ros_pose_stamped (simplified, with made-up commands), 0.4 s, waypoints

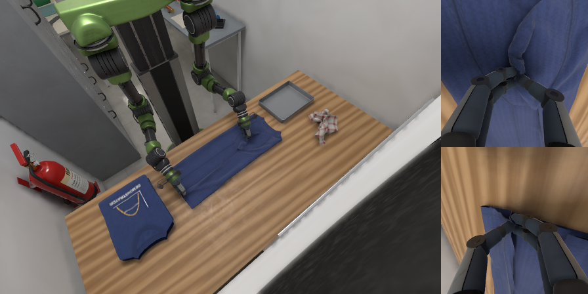R 506 -270 32, 47 0 -88, -87 -17 -46, 0, tips 0 -8 144, 12 3 145, -12 3 146. L 435 216 32, 17 0 -99, 96 -21 16, 0, tips 0 10 144, 12 -3 145, -12 -2 147. Base. Camera 960 -251 1049, -46 25 -85, 59 81 -8
right_pose: {position: {x: 0.5058, y: -0.2697, z: 0.0318}, orientation: {x: -0.743, y: 0.625, z: -0.184, w: 0.157}}
right_gripper: {position: 0.0000}
right_thumb: {thumb_x: 0.0000, thumb_y: -0.0078, thumb_z: 0.1440}
right_index: {index_x: 0.0115, index_y: 0.0031, index_z: 0.1455}
right_middle: {middle_x: -0.0115, middle_y: 0.0029, middle_z: 0.1457}
left_pose: {position: {x: 0.4353, y: 0.2159, z: 0.0315}, orientation: {x: 0.775, y: 0.627, z: 0.066, w: 0.053}}
left_gripper: {position: 0.0000}
left_thumb: {thumb_x: 0.0000, thumb_y: 0.0100, thumb_z: 0.1440}
left_index: {index_x: 0.0115, index_y: -0.0033, index_z: 0.1452}
left_middle: {middle_x: -0.0115, middle_y: -0.0019, middle_z: 0.1466}
base: {forward: 0.0000, left: 0.0000, turn_left: 0.000}

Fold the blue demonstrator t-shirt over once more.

right_pose: {position: {x: 0.5021, y: -0.2703, z: 0.0301}, orientation: {x: -0.743, y: 0.624, z: -0.186, w: 0.156}}
right_thumb: {thumb_x: 0.0000, thumb_y: 0.0174, thumb_z: 0.1283}
right_index: {index_x: 0.0115, index_y: -0.0179, index_z: 0.1334}
right_middle: {middle_x: -0.0115, middle_y: -0.0185, middle_z: 0.1334}
left_pose: {position: {x: 0.4355, y: 0.2159, z: 0.0313}, orientation: {x: 0.775, y: 0.626, z: 0.063, w: 0.051}}
left_thumb: {thumb_x: 0.0000, thumb_y: -0.0173, thumb_z: 0.1276}
left_index: {index_x: 0.0115, index_y: 0.0173, index_z: 0.1334}
left_middle: {middle_x: -0.0115, middle_y: 0.0221, middle_z: 0.1324}
base: {forward: 0.0001, left: -0.0002, turn_left: 0.000}
